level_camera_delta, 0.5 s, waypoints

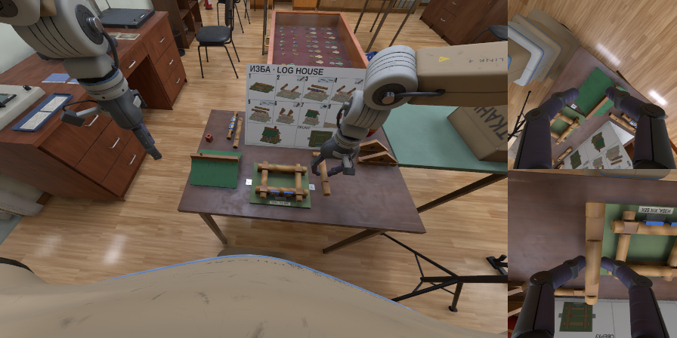R 222 466 286, -1 100 -1, -100 -1 8, 16, tips 0 -15 146, 0 17 146. L -242 323 271, 0 100 0, -58 0 82, 36, tips 0 26 146, 0 -26 146. Base. Head 5 57. Camera 577, 0 84 54, 100 0 0

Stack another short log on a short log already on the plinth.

R434522510501501498485t500513495i500480492 L499500500500500500499t500500500i500500500
